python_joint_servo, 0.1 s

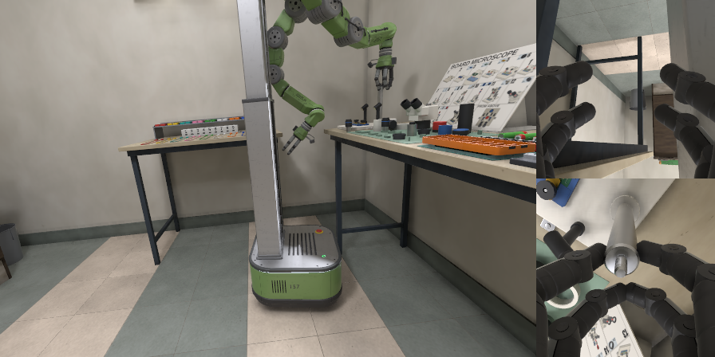R joints -44 48 4 50 134 129 130, 502 206 1018, -1 -1 -100, 67 74 -1, 18, tips 17 -19 146, 18 14 146, -18 4 145, -18 -5 145. L joints -9 -42 20 74 143 115 -126, -11 205 731, -67 8 -74, -11 -99 0, 50, tips 18 33 147, 18 -33 147, -18 -33 147, -18 33 147. Torso joints 843. Base. Camera 47 -1208 943, -13 96 -26, 99 11 -8
right.servo_j([-0.764, 0.837, 0.076, 0.867, 2.337, 2.243, 2.262])
right.gripper.move(0.018)
right.move_thumb(0.017, -0.019, 0.146)
right.move_index(0.018, 0.014, 0.146)
right.move_middle(-0.018, 0.004, 0.145)
right.move_ring(-0.018, -0.005, 0.145)
left.servo_j([-0.159, -0.732, 0.353, 1.283, 2.503, 2.013, -2.197])
left.gripper.move(0.050)
left.move_thumb(0.018, 0.033, 0.147)
left.move_index(0.018, -0.033, 0.147)
left.move_middle(-0.018, -0.033, 0.147)
left.move_ring(-0.018, 0.033, 0.147)
torso.move(0.843)
base.move(0.000, 0.000, 0.000)

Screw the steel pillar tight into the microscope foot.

right.servo_j([-0.764, 0.837, 0.077, 0.866, 2.335, 2.245, 2.261])
right.gripper.move(0.003)
right.move_thumb(0.019, 0.011, 0.130)
right.move_index(0.018, -0.025, 0.121)
right.move_middle(-0.018, -0.032, 0.117)
right.move_ring(-0.018, 0.032, 0.117)
left.servo_j([-0.156, -0.731, 0.353, 1.283, 2.502, 2.013, -2.200])
